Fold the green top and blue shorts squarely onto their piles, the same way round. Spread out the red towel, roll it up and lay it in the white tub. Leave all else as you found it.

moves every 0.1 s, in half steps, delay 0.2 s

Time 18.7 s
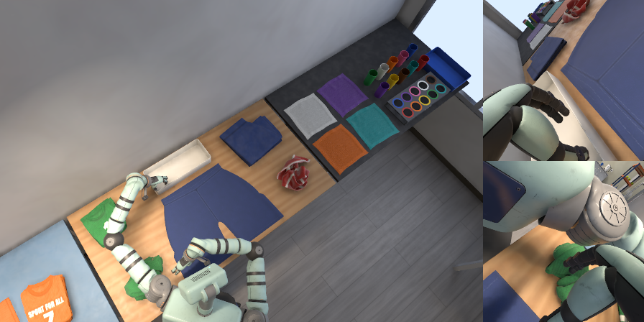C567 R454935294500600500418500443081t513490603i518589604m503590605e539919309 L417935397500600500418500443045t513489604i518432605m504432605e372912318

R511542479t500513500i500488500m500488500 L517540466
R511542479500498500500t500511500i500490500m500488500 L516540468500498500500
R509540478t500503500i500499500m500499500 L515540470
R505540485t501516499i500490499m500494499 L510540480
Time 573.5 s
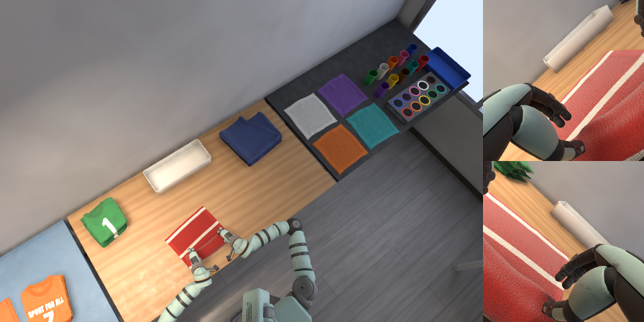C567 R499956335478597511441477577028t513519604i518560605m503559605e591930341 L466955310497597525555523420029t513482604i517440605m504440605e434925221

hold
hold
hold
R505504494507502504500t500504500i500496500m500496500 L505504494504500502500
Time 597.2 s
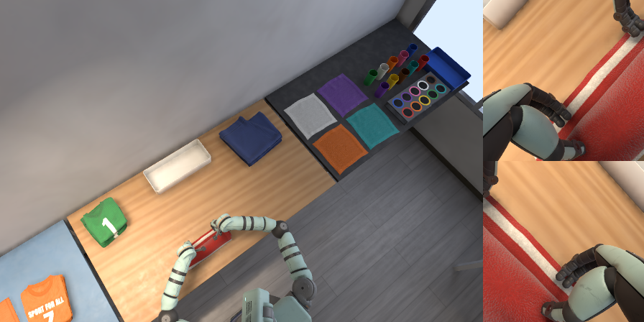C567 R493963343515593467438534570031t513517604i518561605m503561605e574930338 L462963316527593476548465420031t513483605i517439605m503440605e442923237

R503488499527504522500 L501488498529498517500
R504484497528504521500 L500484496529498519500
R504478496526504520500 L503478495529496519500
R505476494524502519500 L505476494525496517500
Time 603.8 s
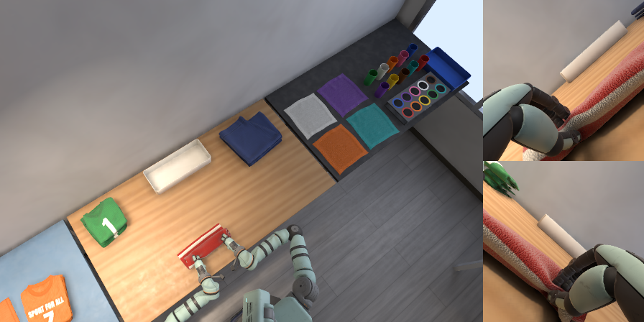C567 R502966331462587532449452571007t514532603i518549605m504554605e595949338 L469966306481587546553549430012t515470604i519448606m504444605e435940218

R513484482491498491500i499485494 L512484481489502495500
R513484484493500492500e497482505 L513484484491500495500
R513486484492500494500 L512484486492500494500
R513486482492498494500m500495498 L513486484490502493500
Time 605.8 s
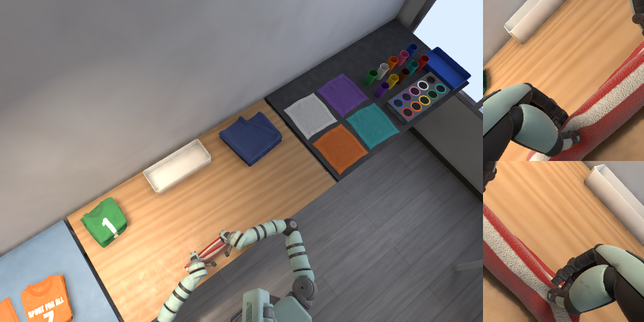C567 R504955329507597477437522574002t515533603i520548605m504549604e586929341 L470956304520597487552478417009t514470604i515450605m504448603e436921225

R489500517478496482500 L490498515478504486500
R490504515479498485500 L490502515479502485500
R487506516480498486500 L488508514479502485500
R487508516481498484500 L488508514479502487500t501479491i502517493
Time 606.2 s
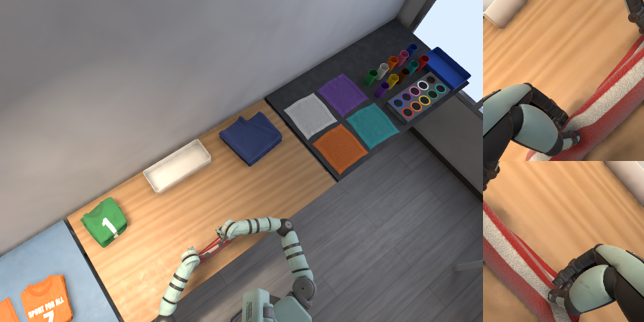C567 R501955332521589460440544567002t514533603i518547605m504548603e579926340 L468955307531590469546457422009t514471604i515451606m504449603e439919232

R488508514483498485500 L490508515479502487500
R491510513483498485500i499486494 L490508515479502487500m500503499
R491512513482498487500 L491510513481502488500
R493516510485498490500 L493516510486502488500
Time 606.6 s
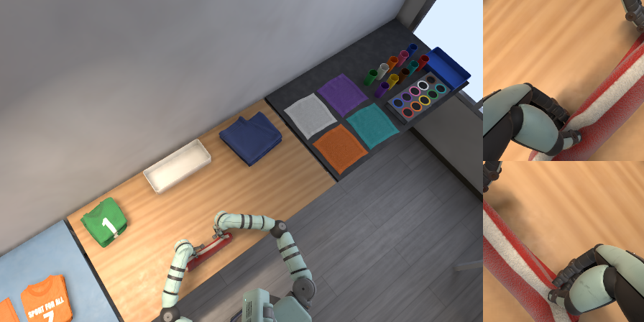C567 R498958336533578447446562557002t514533603i518547605m504548603e569925336 L465958311541578453538438431008t516471604i518451606m504449603e446919242

R494518508487498491500 L494518508488502489500
R494520508489498490500 L495518506488502492500
R496518507490498493500 L496516504490502493500
R497516505m500497499 L497514505
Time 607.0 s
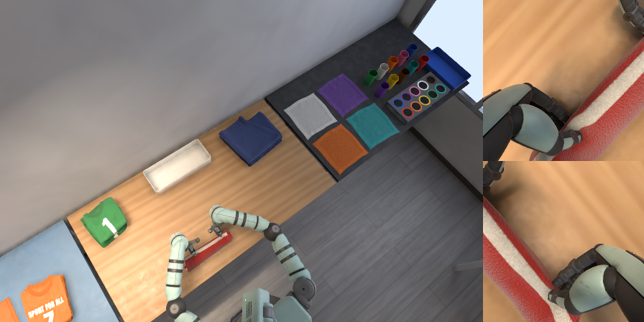C567 R496962338540568439451572548002t514533603i518547605m504548603e561925333 L463962314547568444532428438008t516471604i518452606m504449603e452921249

R499510502499500497500 L499508502498500499500
L501502498m500502500
Ri499486494
hold
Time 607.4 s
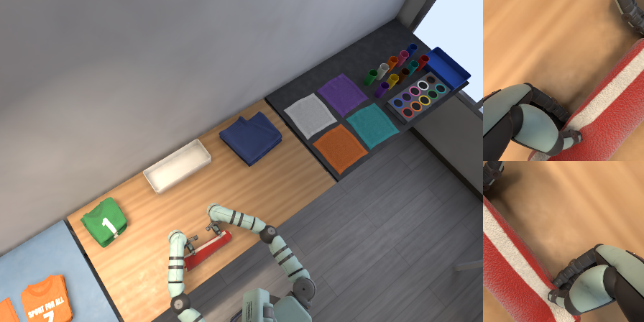C567 R495965339542565437452575546002t514533604i518547605m503547603e558926331 L462964315548566442530426440008t516471604i518452606m504450603e455922251

hold
R500494500512502511500 L502496501511500510500
R498492504525504522500t500509497i500495499m500505502e535520520 L503494504524500519500t498488496i499507498m500495501
R498490504529504523500t499483503i501518503m500523504 L501492503529498519500t497513503i500483503m499479504
R498488504529504523500t499461501i501537500m500535503 L499490502529496519500t497533501i500464500m499467503
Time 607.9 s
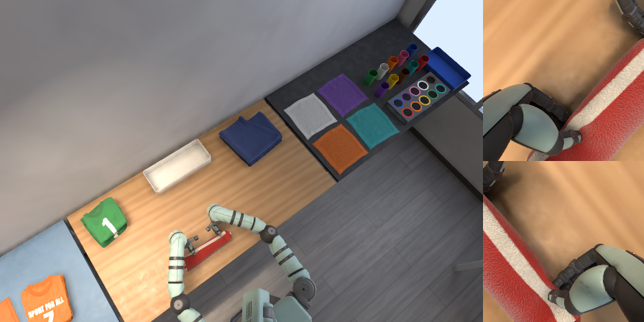C567 R495965340540569439450572549002t514533604i517547605m503547603e560927332 L462964315546569444532429438008t516471604i518452606m504450604e454922250

R498488504527504522500t500458500i500540498m500535500 L497488501530496520500t498539498i500462496
R498488504527504522500t500468496i500526496 L497488501531496518500t500533494m500480498
R498488504527504522500t500486497 L496488503529496517500t500515496i500491497
R499486502527504522500 L498488504527496518500t500504499
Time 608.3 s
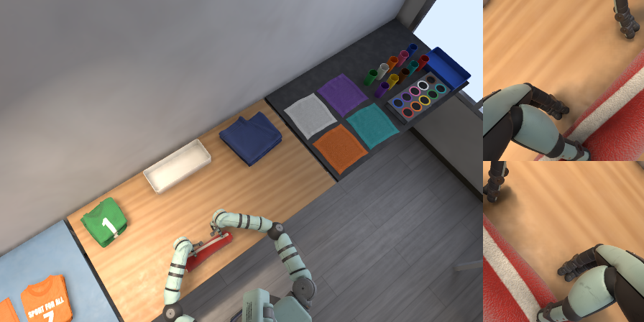C567 R494964342525586455441550564064t513503606i518579607m503579607e569930336 L461964317534586462543450425064t513497607i518420607m503420608e446922242

R499486502523504521500 L499486502527498518500
R501486503522502518500 L500484500526498515500
R500484500520502514500 L500484500521498513500
R500482500516502513500 L499482502517498511500
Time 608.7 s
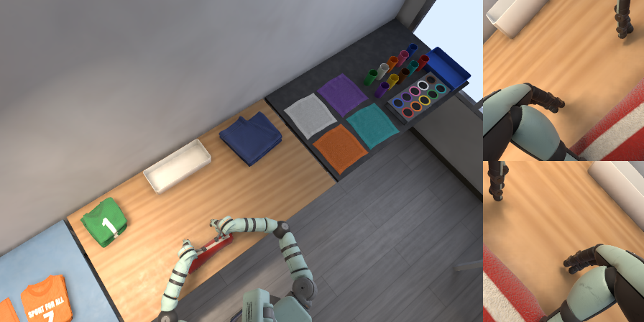C567 R492962343508596473437526573081t513489603i518589604m503589606e576933338 L460962318522596483550474418081t513511603i518414605m503411606e441923235

R499480502514502512500 L497480501515498510500
R500478500511502510500 L498478499513498509500
R505482494508502506500 L504482493
R509486487 L505488487504500502500
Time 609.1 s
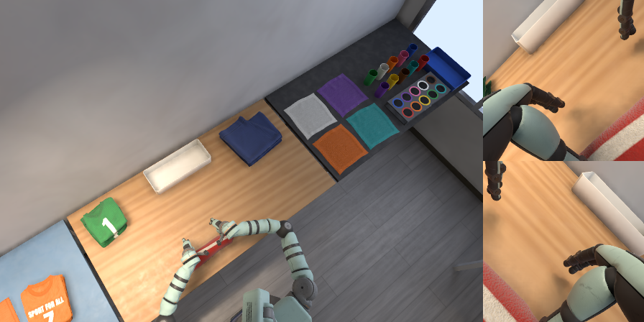C567 R492958344498599486436509577081t513489603i518589604m503589606e580933339 L459958320514599498553491416081t513511603i518414605m503411606e439923231

R509490482502500501500 L506490483504500502500
R509490482502500501500 L506490483
R509490482502500501500 L506490483501500503500
R509490482502500501500 L506490483
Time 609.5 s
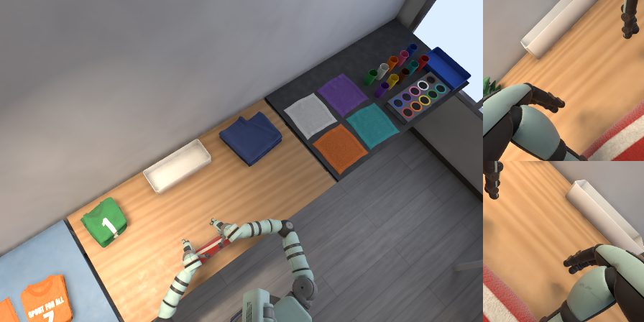C567 R493956342494599490437504577081t513489603i518589604m503589606e581932340 L460956318511599502554496416081t513511603i518414605m503411606e438923229

R509492482502500501500 L506494483502500501500
R506496483502500501500 L505496485
R506498483502500501500 L505498485502498501500
R506498483 L506498483
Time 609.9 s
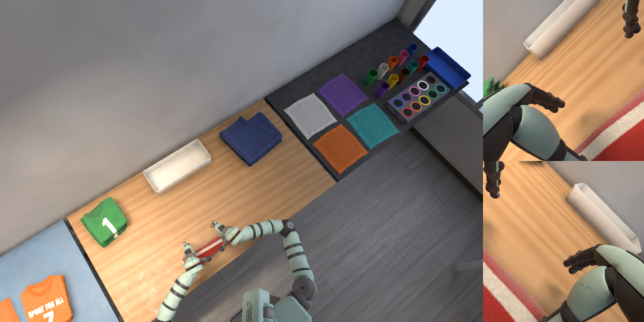C567 R494954339493599492437502577081t513489603i518589604m503589606e583931340 L461955314509599504554498416081t513511603i518414605m503411606e436922226

R506496483502500501500 L506496483
R506496483 L506496483502500501500
R505498485501500503500 L506498483
R505498485 L507498486
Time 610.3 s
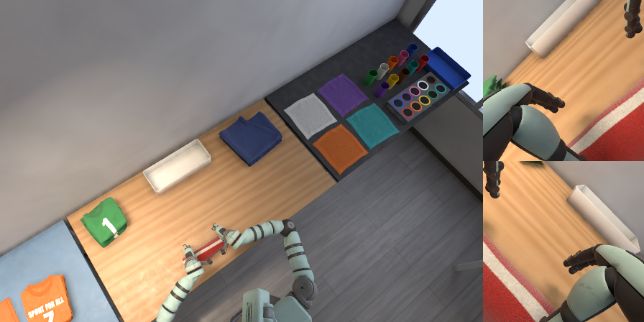C567 R495955335493599493437501578081t513489603i518589604m503589606e583931340 L462955311509599505555499416081t513511603i518414605m503411606e435921224

L505496491
R503496495 L502496496501500503500
hold
L501498498500500500500
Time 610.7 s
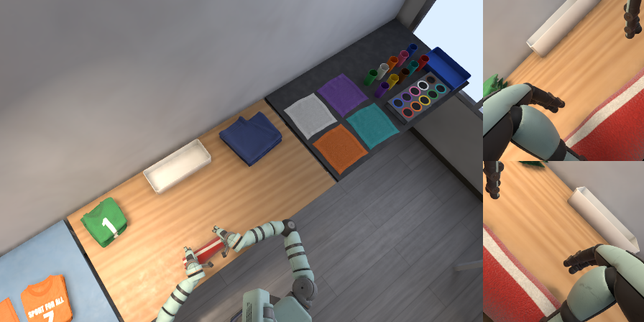C567 R496955333491599494437500578081t513489603i518589604m503589606e584931340 L463955308509599505555500416081t513511603i518414605m503411606e435921222

R503498499502500501500 L502498496
R504502493505502503500 L506502492504500502500
R507506486509502505500 L511508488508500506500
R510508480512502508500 L514510485510498507500
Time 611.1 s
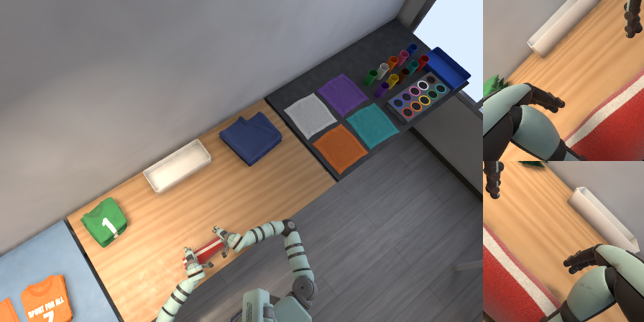C567 R496955333491599495437498578081t513489603i518589604m503589606e584932340 L463955308508600506555501416081t513511603i518414605m503411606e434921221

R511510483512502508500 L514510485511498505500
R508514488508500506500 L510512489511500505500
R504516493506500505500 L505516494509500505500
R502518496506502505500 L504518496507498504500
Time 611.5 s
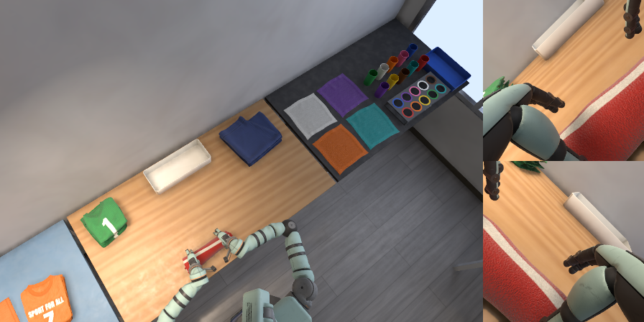C567 R498958330486599503438489578081t513489603i518589604m503589606e586934340 L465958306503599514555510417081t513511603i518414605m503411606e434924219

R504518497506502505500 L504518496506498505500
R504518496506500505500 L504516496506500505500
R504516496506500505500 L502516496507500504500
R500512500502500501500 L500512500502500501500
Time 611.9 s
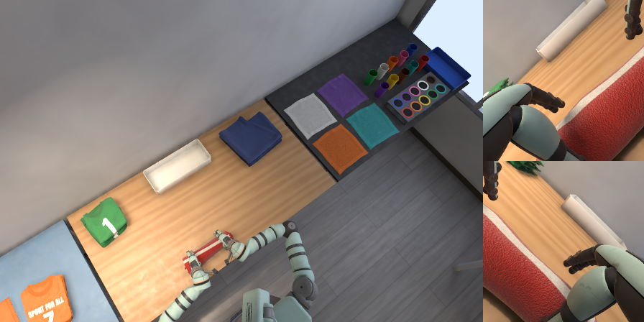C567 R498962329482598507440483578081t513489603i518589604m503589606e587939340 L466962305499598519555517418081t513511603i518414605m503411606e433928217

R496510503497500496500 L498510504496500498500
R495508506496500496500 L496508507493500496500
R496506507494498495500 L496508507493500496500
R497504505490498493500 L497506505490502493500
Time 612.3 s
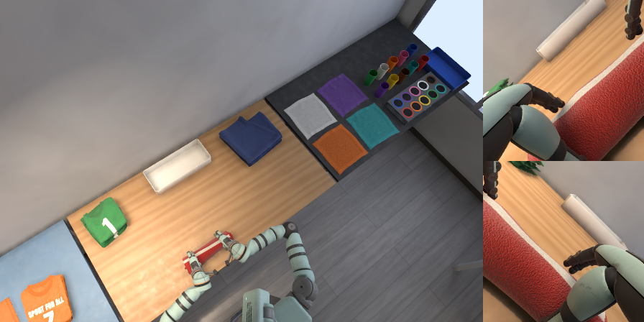C567 R498965330481598508440482578081t513489603i518589604m503589606e587940339 L465965305499598520555518419081t513511603i518414605m503411606e434930217

R498504504488498489500 L496504503487502491500
R501504503486498488500 L495502502485502490500
R501502503487500491500 L497502501487502491500
R501500503492500494500
